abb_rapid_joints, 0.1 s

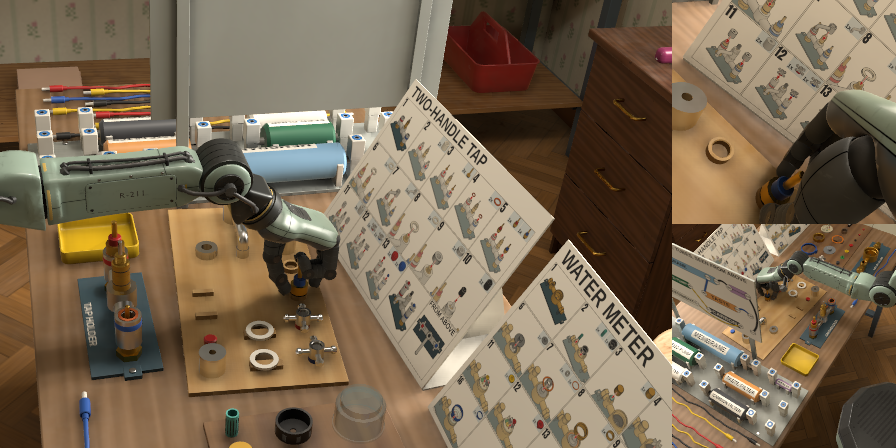R joints -16 23 69 3 -51 -5, 713 210 37, 5 1 -100, 94 34 5, 15, tips 19 31 149, 20 80 150, 8 52 89, -13 48 80. Torso joints 757. Base. Camera 620 -978 929, 10 83 -55, 99 -6 9
MoveAbsJ [-15.9,22.6,68.6,3.0,-51.2,-5.1], vmax, fine, tool0;
g_MoveTo 15.5;
Set_thumb [19.3,31.4,148.6];
Set_index [20.2,79.7,150.3];
Set_middle [8.0,52.2,89.4];
Set_ring [-13.4,48.1,79.7];
Set_torso [756.9];
Set_base [0.0,0.0,0.0];

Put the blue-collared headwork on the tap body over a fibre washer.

MoveAbsJ [-16.0,22.6,68.7,3.0,-51.2,-5.1], vmax, fine, tool0;
g_MoveTo 9.3;
Set_thumb [19.2,34.6,148.6];
Set_index [21.2,73.6,150.3];
Set_middle [7.9,52.1,90.0];
Set_ring [-13.3,48.1,79.8];
Set_base [-0.2,0.0,0.0];
